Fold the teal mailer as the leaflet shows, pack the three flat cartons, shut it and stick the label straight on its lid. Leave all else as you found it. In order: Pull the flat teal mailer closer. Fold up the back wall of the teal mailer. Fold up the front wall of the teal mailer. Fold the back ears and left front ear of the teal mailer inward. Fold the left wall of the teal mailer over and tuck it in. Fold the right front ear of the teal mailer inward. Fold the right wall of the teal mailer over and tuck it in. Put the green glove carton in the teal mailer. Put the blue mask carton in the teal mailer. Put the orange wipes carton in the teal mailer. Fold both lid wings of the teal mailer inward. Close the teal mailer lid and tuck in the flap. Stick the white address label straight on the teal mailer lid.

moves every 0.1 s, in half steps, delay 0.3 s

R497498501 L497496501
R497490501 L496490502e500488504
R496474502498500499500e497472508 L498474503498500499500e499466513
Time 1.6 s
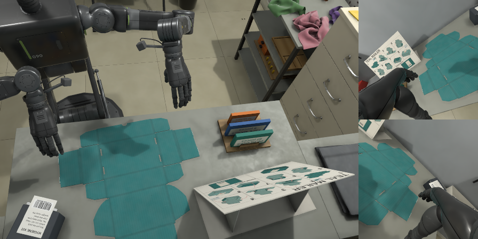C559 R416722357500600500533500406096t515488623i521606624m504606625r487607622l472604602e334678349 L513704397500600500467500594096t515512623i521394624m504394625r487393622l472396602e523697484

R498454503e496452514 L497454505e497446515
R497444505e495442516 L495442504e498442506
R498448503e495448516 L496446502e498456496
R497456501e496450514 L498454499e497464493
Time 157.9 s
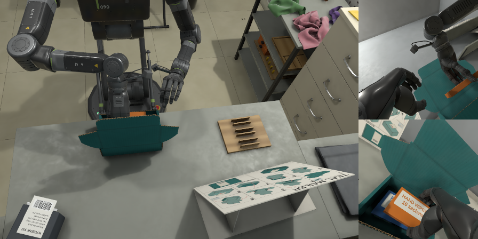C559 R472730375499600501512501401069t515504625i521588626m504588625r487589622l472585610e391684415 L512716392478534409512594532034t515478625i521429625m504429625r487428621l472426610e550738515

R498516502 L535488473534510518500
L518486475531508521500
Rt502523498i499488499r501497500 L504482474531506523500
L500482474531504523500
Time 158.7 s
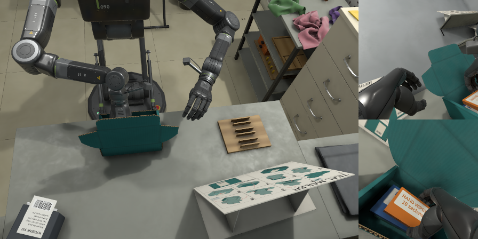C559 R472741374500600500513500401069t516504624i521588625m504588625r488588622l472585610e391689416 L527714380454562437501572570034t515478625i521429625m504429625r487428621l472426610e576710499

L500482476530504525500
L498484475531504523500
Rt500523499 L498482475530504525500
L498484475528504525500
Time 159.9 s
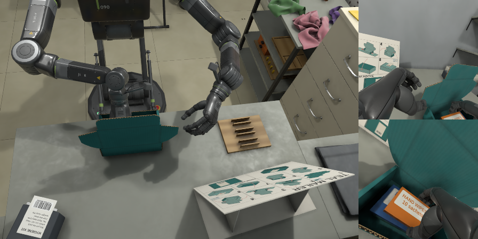C559 R472741374500600499513499401069t516504625i521588625m504588625r488588622l472585610e391689416 L526706367418554479485515598034t515478625i521429625m504429625r487428621l472426610e570705476

Rt499523499i500488500
hold
hold
hold
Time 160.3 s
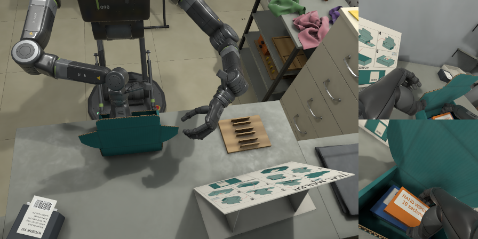C559 R472741374500600500513500401069t516504625i521588625m504588625r488588622l472585610e391689416 L525704364412547489487500599034t515478625i521429625m504429625r487428621l472426610e567703469

hold
L498496502
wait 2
Rt499512500i500494500m500496500r500499500 L484504499
Rt501500500i500499500m500499500r500499500 L472510497
Rt500499500i500501500m500501500r500501500l500501500 L464516496500498500500
R498494502t500499500i500502500m500502500r500502500 L464514494
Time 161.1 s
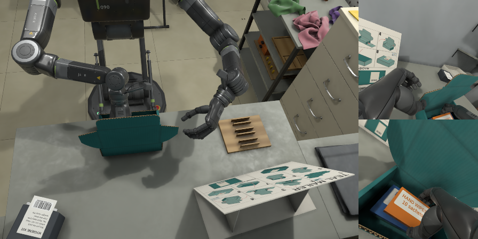C559 R472741374500600500513500401069t516504625i521588625m504588625r488588622l472585610e391689416 L525704364412547488487500599034t515478625i521429625m504429625r487428621l472426610e567703469

R498466502t500499500i500503500m500503500r500503500l500503500 L464516494
R498438502t500498500i500503500m500503500r500503500l501501500 L468514495
R498444502t499493500i500508500m500508500r500508500l500510497 L478508498
Rt499491499i500510500m500511500r500510500l499513494
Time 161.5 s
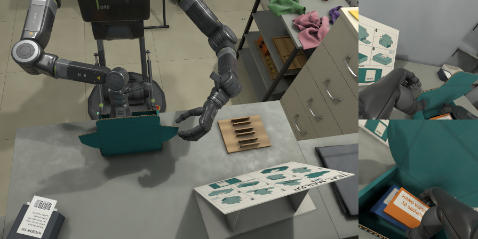C559 R472741374500600500513500401073t516501624i521590625m504589625r488589622l472586610e391689416 L520707363413547487486500599034t515478625i521429625m504429625r487428621l472426610e566705469

Rt499493500r500509500
Ri500504500l500505498
Ri500501500l500502499
R499478504496498499500e498484498 Lt500493500i500505500m500505500r500505500l500504500
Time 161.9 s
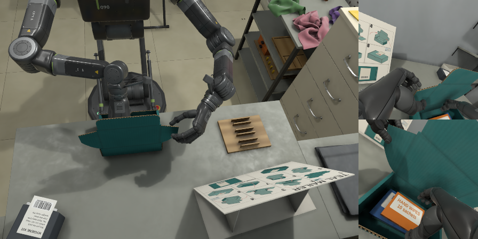C559 R472732375500600500513500401089t515494624i521599625m504598625r488598622l472596606e391686416 L516709362413547487486500599034t515478625i521429625m504429625r487428621l472426610e564706468

R501444506490496498500e493470495
R500416510481496495500e489462494 Lt500493500i500505500m500505500r500505500l500504500e504494499
R502416514471494493500e482470497 L497498504t500494500i500505500m500505500r500505500l500505500
R503420519465492492500e482474499 Lt500495500i500505500m500505500r500505500l500505500
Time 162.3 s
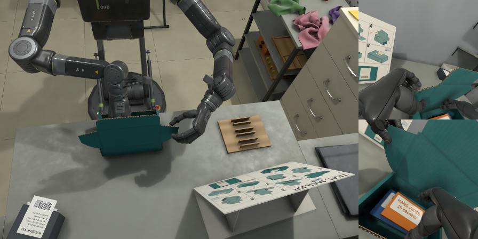C559 R472730375500600498514498401096t515491624i521602625m504602625r488602622l472599605e390683415 L516709362413547487486500599028t515474625i521432626m504431625r487431622l472428610e564706468

R505422519463490492500e484476499 Lt500494500i500506500m500506500r500505500l500506500
R503424519463492492500e486478500 Lt500494500i500506500m500506500r500505500l500506500
R503424519461492492500e488476500 Lt500494500i500506500m500506500r500505500l500506500
R505428519463492492500e492478499 Lt500494500i500506500m500506500r500505500l500506500
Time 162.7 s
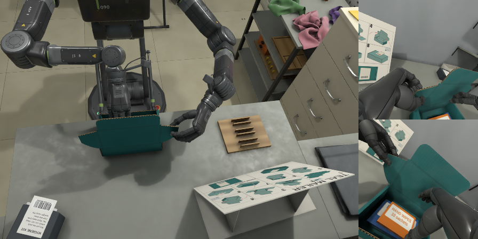C559 R474714377505597478518478404096t515491624i521602625m504602625r488602622l473598605e386677415 L516709362413547487486500599014t515467625i521438626m504438626r487437622l472434610e565705468

R504428515463492492500e488480500 Lt500494500i500506500m500506500r500505500l500506499
R504436501463492492500e490488500 Lt500496499i500502499m500501499r500506500l500508499
R505450483461494490500e494496501 Lt501490496i500504497m501501498r500506500
R506472464461498490500e494510501 Lt502483493i500507496m501503497
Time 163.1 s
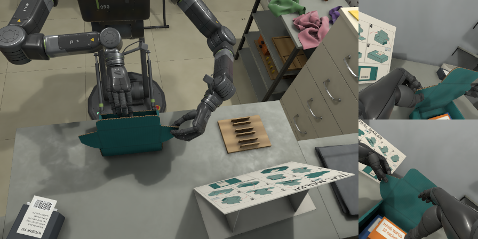C559 R475700379512589457521455413096t515491624i521602625m504602625r488602622l473598605e385673415 L516709362413547487486500599002t515461625i521444626m504444626r487443622l472441610e565705468

R508482451462500488500e496516501 Lt502481492i499509496m500504498r501503499
R507496442463500488500e502524502 Lr501505498
R508512440465500490500e506534501
R506524448471500491500e508536501 L498498502r501504498
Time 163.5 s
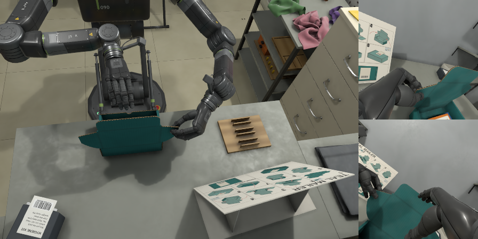C559 R477690375519574435520433429096t515491624i521602625m504602625r488603622l473598605e383672415 L516709362413547487486500599000t515459625i521445625m504445625r487447623l472449609e565705468

R504534466483500495500 L498502502i500510497r501504498
R499530494492500497500
R494516525 L498502502
R490510547 L498502502
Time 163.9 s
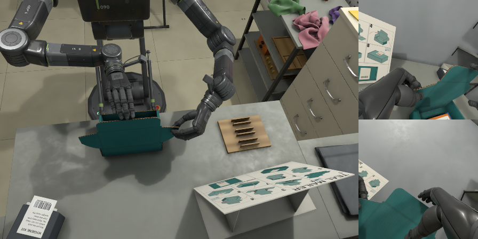C559 R479691363523556420515417446096t515491624i521602625m504602625r488603622l473598605e384678415 L516709362413547487486501599000t515459624i520445625m504446625r487448622l472449609e565705468

R489512555504500501500i500495502r500499500e494506501
R489518553506500503500i500494502m501497501r500498500
R490524549508500503500i500492502m501496501 Li499506497m501502499
R490534547512500504500i500491503m501495501
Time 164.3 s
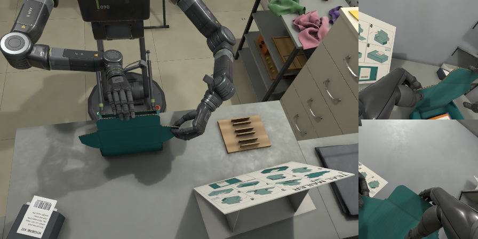C559 R478694367524552418514414450096t515491624i521607624m504605625r488604622l473598605e384682416 L516710362413547487486501599000t515460625i521447625m504446625r487447622l472449609e565706468

R491542541513500504500i500490503m500494501r500496500 Li500504498
R493548533517500505500i500489503e501514504 Li500505498
R494550523519500505500i500490503m500495501e502510502 Li500507498
R496550512521500508500r500500501 Li499507497
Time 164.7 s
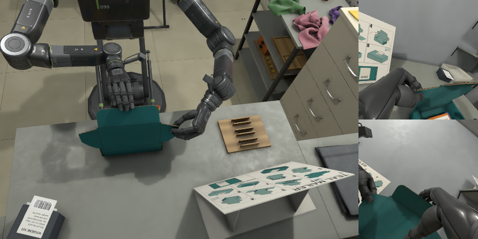C559 R477698376524555420515417447096t515491624i521607624m504605625r488604621l473598605e383685416 L516710362413547487486501599000t515460625i521447625m504446625r487446622l472449609e565706468

R498554502523500508500r500501501 Lr501506497
R499542494521500508500i499495501r500501500
R498524498513500504500i499497501
Rm500498500
